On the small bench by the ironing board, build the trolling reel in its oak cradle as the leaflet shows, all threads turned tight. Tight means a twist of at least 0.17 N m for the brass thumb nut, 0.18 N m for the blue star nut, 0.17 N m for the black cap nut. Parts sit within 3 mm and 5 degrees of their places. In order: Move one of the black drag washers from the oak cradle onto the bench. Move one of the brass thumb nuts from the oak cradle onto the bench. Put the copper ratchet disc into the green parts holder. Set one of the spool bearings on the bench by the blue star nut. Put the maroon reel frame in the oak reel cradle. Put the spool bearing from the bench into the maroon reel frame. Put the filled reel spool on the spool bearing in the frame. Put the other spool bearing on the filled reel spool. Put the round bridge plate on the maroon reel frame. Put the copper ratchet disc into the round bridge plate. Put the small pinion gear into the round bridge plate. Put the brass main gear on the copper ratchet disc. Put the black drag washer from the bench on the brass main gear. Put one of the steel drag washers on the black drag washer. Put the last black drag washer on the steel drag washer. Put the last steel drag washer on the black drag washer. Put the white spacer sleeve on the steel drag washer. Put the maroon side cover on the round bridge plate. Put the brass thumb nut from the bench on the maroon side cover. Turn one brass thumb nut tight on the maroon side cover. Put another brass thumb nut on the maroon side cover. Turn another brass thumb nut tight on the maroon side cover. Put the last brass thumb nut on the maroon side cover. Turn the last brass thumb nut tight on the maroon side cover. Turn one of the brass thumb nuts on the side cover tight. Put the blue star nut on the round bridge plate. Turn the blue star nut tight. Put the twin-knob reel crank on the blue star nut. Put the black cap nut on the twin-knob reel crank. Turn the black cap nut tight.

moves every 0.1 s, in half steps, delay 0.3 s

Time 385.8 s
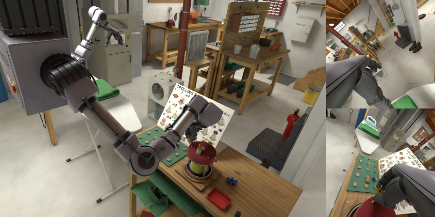C531 R547653445500600499471501596014t515533624i522562625m505563625r488543555l472540551e495625375 L425595616500600500427500432096t515512623i526395624m505394625r484394622l460398603e379609558

hold
hold
R500498500
hold
hold
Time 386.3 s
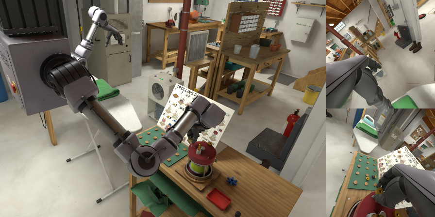C531 R548652442500600499473500596014t515533624i522562625m505563625r488543555l472540551e496621371 L425595616500600500427500432096t515512623i526395624m505394625r484394622l460398603e380609558

hold
R502512498502500500500
R501524496
R501528496504502501500
R502524498
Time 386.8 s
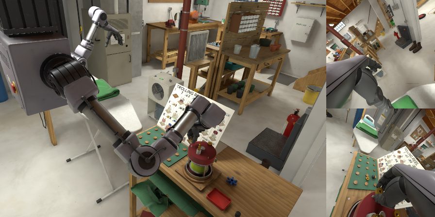C531 R548652442500600500473500596014t515533624i522562625m505563625r488543555l472540551e496621371 L425595616500600500427500432096t515512623i526395624m505394625r484394622l460398603e380609558

R500520498
R500516500
hold
hold
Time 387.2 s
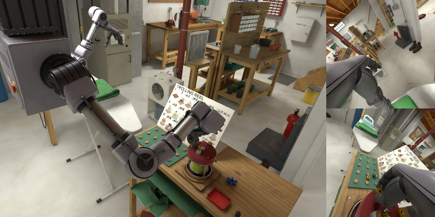C531 R548657442499600502474498596014t515533624i522562625m505563625r488543555l472540551e495622370 L425595616500600500427500432096t515512623i526395624m505394625r484394622l460398603e380609558

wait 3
R500506502500522500500
R500506502500550500500
R498506500500574500500
R498506502500586500500
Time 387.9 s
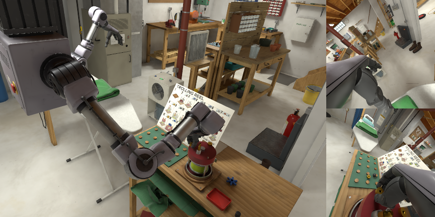C531 R548658441500600502475498597014t515533624i522562625m505562625r488543555l472540551e494623370 L425595616500600500427500432096t515512623i526395624m505394625r484394622l460398603e380609558

R498504502502580500500
R498504502502564500500t503515495i499492497m500493497
R500504502502538500500t501505498i500498499m500498499
Rt501500500i500501500m500501500
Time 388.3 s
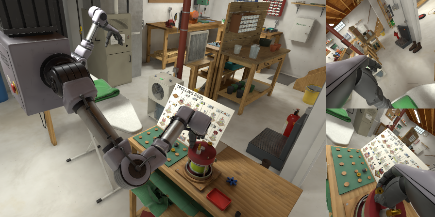C531 R548658442500600501526499597014t515532624i522562625m505562624r488543555l472540551e489621360 L425595616500600500427500432096t515512623i526395624m505394625r484394622l460398603e379609558

R500504500500504500500t500501500
Rt500501500i500502500m500501500
Rt500500499m500501500
Rt500498499i500503500m500503500
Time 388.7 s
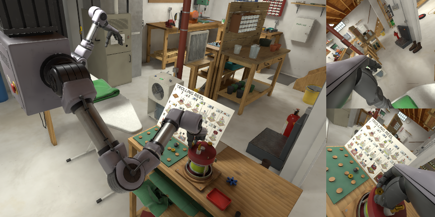C531 R548658442501600502547498588017t515530624i522562625m505563624r488543555l472540551e485624359 L425595616500600500427500432096t515512623i526395624m505394625r484394622l460398603e380609558

Rm500503500
Rt500498500i500501500
Rm500500501r500499502l500499502
Rt500499501i500500501r500499505l500499504
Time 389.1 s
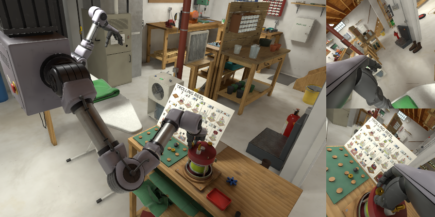C531 R548659442501600502548498588021t515529624i522565625m505565624r488543555l472540551e484625359 L425595616500600500427500432096t515512623i526395624m505394625r484394622l460398603e380609558

Ri500501501m500500501r500499505l500499504
Rr500499505l500499505
R500500500500496498500r500499505l500499504
R498500500496476490500r500499504l500499504
R498500500494452479500r500499504
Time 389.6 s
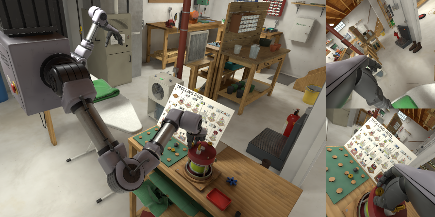C531 R548659442501600502548498588024t515527624i522566626m505566625r488542560l473539554e484625359 L425595616500600500427500432096t515512623i526395624m505394625r484394622l460398603e380609558

R498498498495428468500r500499502
R495498495498416464500t500502500i500497500m500498500
R497496494502422467500t501503499i500498499m500498499
R497498496505440473500t501509498i500495498m500496498r500500499l500500499
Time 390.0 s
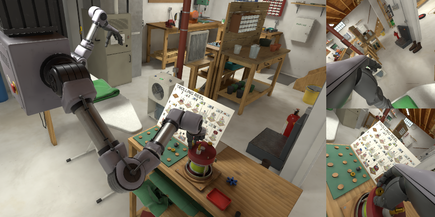C531 R548659442508600501532497595024t515527624i522566626m505566626r489541565l473538559e485623358 L425595616500600500427500432096t515512623i526395624m505394625r484394622l460398603e380609558

R498500500504492485500t500502500i500498500m500498500r500499500l500500501
R498502502501544494500t500504499i500497500m500498500l500499500
R497500507500578500500t500509498i500494499m500496499r500500498l500500498
R499500508500594500500t502515495i499491497m500494497r500500497
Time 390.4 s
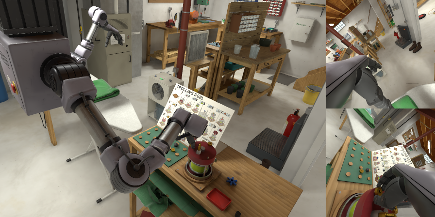C531 R548658442529595511479495598019t515530624i522564625m505564625r489540566l473538559e488615353 L425595616500600500427500432096t515512623i526395624m505394625r484394622l460398603e380609558

R503498508502606498500t502512497i499493498m500495498
R505498507502614498500t502511497r500500497l500500498
R505498507500620498500t502509498i500495499m500498500r500500497l500500498
R505500507498624500500t501508498l500500498
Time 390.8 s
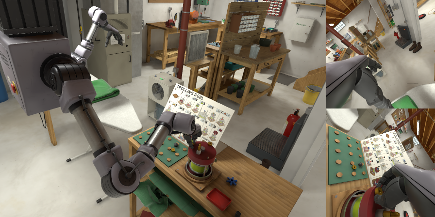C531 R548658442532595497523496597016t514531624i522563625m505562624r489540564l473538557e479628357 L425595616500600500427500432096t515512623i526395624m505394625r484394622l460398603e380610558

R507498505496622501500t501507498i500496499m500499500r500500497l500500498
R507498505496624501500t501506498i500497499m500501500l500501498
R507498503496612499500t501503499i500499500m500501500r500500499l500500499
R507498503496592499500t500501500i500501500m500499500r500500502l500500501
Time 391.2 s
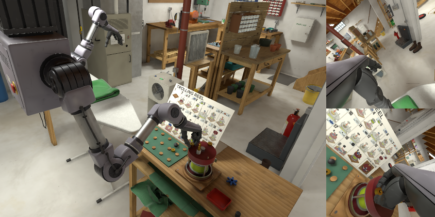C531 R548658442520595475587495549016t515530624i522562625m505561625r489540561l473538555e463651396 L425595616500600500427500432096t515512623i526395624m505394625r484394622l460398603e379610558

R502498502498548498500t501500500m500499500r500500502
R498498502498488498500t501500500i500501500m500501500
R496502499498434500500t501500500i500501500
R493502497500400500500t500499500i500502500m500502500
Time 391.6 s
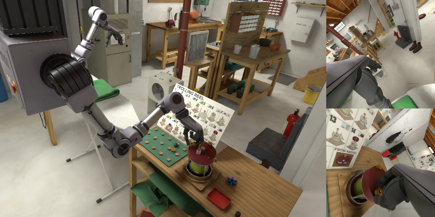C531 R549658442495595468596495473018t514529624i522563625m505562625r489540559l473538554e467647423 L425595616500600500427500432096t515512623i526395624m505394625r484394622l460398603e380610558

R493500495500384500500t500498500i500502500m500502500
R495498495500378500500t499498500
R497498494502378500500t500499500i500501500m500502500r500500502l500500502
R495498495502380500500i500501500r500500503
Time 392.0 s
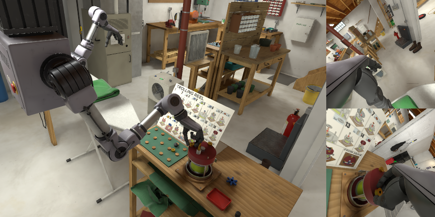C531 R549658443507594468600495507021t515528624i522564625m505563625r489540560l473538555e462650415 L425595616500600500427500432096t515512623i526395624m505394625r484394622l460398603e380609558

R493500493502384502500t500501500r500500503l500500503
R495500495503392504500m500501500r500500503
R497500492503400504500t500502500i500499500m500499500r500500503l500499503
R501498494503410504500m500499500
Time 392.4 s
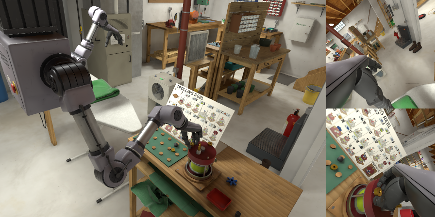C531 R549658442530594483559495580024t515527624i522566625m505565625r489540562l473538556e469644377 L425595616500600500427500432096t515512623i526395624m505394625r484394622l460398603e380609558

R503498495503432504500t501507498i500497499m500497499r500501500l500500501
R502498500503482504500t500501500i500499500m500499500r500500501
R500500502502538502500t500502500i500499500r500500501
R497500507500578502500t500509498i500495499m500496499r500500499l500500498
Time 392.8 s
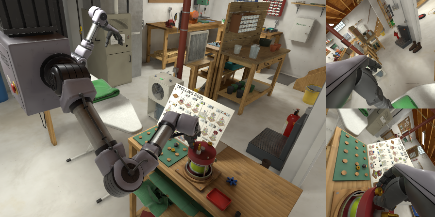C531 R548659442533594506492497600022t515528624i522566625m505565625r489540566l473537559e485617352 L425595616500600500427500432096t515512623i526395624m505394625r484394622l460398603e380609558

R499500508502596500500t502518494i499491497m500492497r500500497
R501498508502606498500t502519494l500500497
R505498507500610498500t503517495r500500497
R507498507500618500500t502514496i499493498m500495498r500500497l500500498
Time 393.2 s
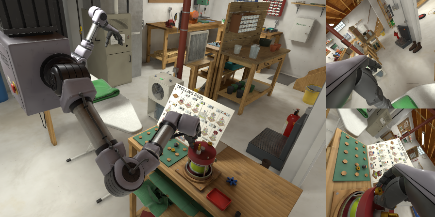C531 R548658442532595502506496600019t515530624i522564625m505564625r489540566l473538559e483621353 L425595616500600500427500432096t515512623i526395624m505394625r484394622l460398603e380609558

R507498507498620500500t502513496i500494499m500496499l500500498
R505498507496624501500t502512496i500495499m500498499r500500497l500500498
R507498505496622499500t502511497m500498500l500500498
R507498503496612499500t501506499i500498500m500499500r500500499l500500499
